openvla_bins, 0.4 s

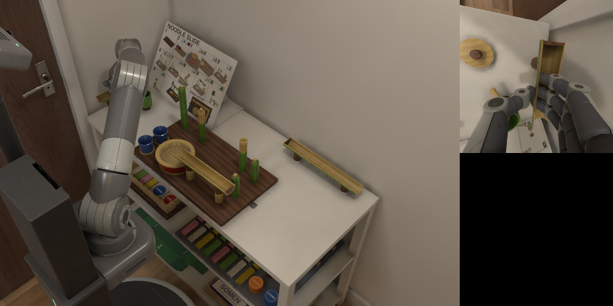R -445 -252 2037, -28 43 86, -65 -75 16, 0, tips 0 -12 175, 30 10 178, 0 9 177, -30 8 177. Base. Camera 1371, 0 -70 -71

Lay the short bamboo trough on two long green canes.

128 108 108 128 128 128 0 128 128 128 128 128 128 128 128 128 128 128 128 128 128 128
